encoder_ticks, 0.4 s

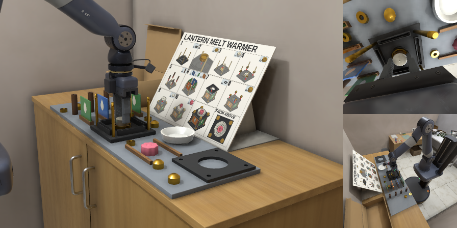R joints 4 33 94 0 53 -4, 485 -29 57, 0 0 -100, 0 -100 0, 37. Torso joints 530. Base. Camera -37 -1075 414, 53 80 -29, 84 -55 1
2093,2424,3115,2048,2651,2000,37,530,0,0,2048

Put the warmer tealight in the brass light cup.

2092,2434,3118,2047,2638,2001,48,530,0,0,2048
